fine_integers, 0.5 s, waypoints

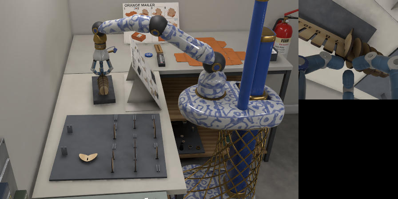R 620 -163 153, 1 4 -100, -8 100 4, 15, tips 0 -16 133, 13 8 132, -13 8 133. Base. Camera 518 1509 1030, -8 -84 -53, -100 9 1
62030,-16268,15284,-1293,31307,687,1480,0,-1575,13269,1300,808,13242,-1303,770,13262,0,0,0

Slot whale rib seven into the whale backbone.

61563,-7661,17060,1660,31306,660,2335,0,-1913,13236,1758,1020,13239,-1653,937,13250,0,-4,0
